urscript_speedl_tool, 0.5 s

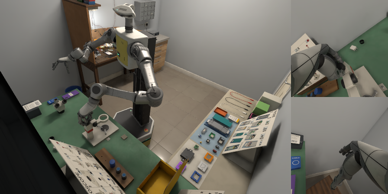R -721 751 1264, -31 94 -16, -94 -32 -10, 104, tips 9 -10 133, 25 112 135, 6 113 135, -11 113 131. L -325 771 686, 0 100 0, 66 0 75, 22, tips 15 -31 134, 26 -69 136, 5 -70 135, -11 -45 62. Base. Camera 956, 4 62 78, 100 -7 0

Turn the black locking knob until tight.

speedl(in_tool([0.002, 0.000, 0.000, 0.00, 0.00, 0.00]), a=5) # right
rq_move(0) # right
set_thumb([0.000, 0.000, 0.000]) # right
set_index([0.000, 0.000, 0.000]) # right
set_middle([0.000, 0.000, 0.000]) # right
set_ring([0.000, 0.000, 0.000]) # right
speedl(in_tool([-0.002, 0.002, 0.003, -0.01, 0.00, 1.81]), a=5) # left
rq_move(239) # left
set_thumb([0.000, 0.000, 0.000]) # left
set_index([0.000, 0.000, 0.000]) # left
set_middle([0.000, 0.000, 0.000]) # left
set_ring([-0.002, -0.003, -0.003]) # left
set_base([0.000, 0.000, 0.000])
